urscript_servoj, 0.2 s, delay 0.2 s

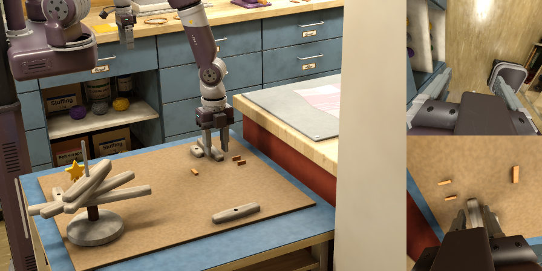R joints 36 49 40 74 0 17 55, 378 -419 39, 0 0 -100, -100 2 0, 40. L joints 43 50 23 74 0 34 -43, 398 503 129, 0 0 -100, 0 -100 0, 94. Torso joints 758. Base. Camera -215 -1813 737, 34 85 -40, 92 -39 -5
servoj([0.6297, 0.8608, 0.6988, 1.2873, 0.0021, 0.2936, 0.9602]) # right
rq_move(146) # right
servoj([0.7507, 0.8640, 0.3940, 1.2986, 0.0011, 0.5858, -0.7517]) # left
rq_move(0) # left
set_torso([0.758])
set_base([0.000, 0.000, 0.0000])

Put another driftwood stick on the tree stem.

servoj([0.6292, 0.9040, 0.7011, 1.2588, 0.0029, 0.2726, 0.9595]) # right
set_base([0.000, 0.000, -0.0001])
